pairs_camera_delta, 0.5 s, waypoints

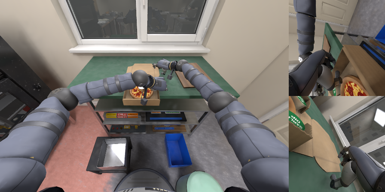R 111 -205 778, -16 17 97, -79 -61 -2, 38, tips 15 10 114, 15 84 115, 6 44 74, -10 40 66, -21 39 60. L 86 -39 610, 0 11 99, -100 -1 1, 7, tips 17 -31 106, 18 -63 108, 6 -43 74, -10 -40 66, -22 -39 60. Base. Head 0 46. Camera 442, 0 -70 -72

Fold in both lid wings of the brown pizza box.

R: position x=+0 y=+1 z=+0 grip=-1 thumb thumb_x=+0 thumb_y=+0 thumb_z=+0 middle middle_x=+0 middle_y=+0 middle_z=+0 ring ring_x=+0 ring_y=+0 ring_z=+0 little little_x=+0 little_y=+0 little_z=+0 | L: position x=+0 y=+0 z=+0 rotation rx=+0.0 ry=+0.3 rz=-0.4 grip=-7 thumb thumb_x=+0 thumb_y=-5 thumb_z=+1 index index_x=+1 index_y=+9 index_z=+0 middle middle_x=-1 middle_y=+0 middle_z=+0 ring ring_x=+0 ring_y=+0 ring_z=-1 little little_x=+0 little_y=+1 little_z=-1 | base forward=+0 left=+0 turn_left=+0.1
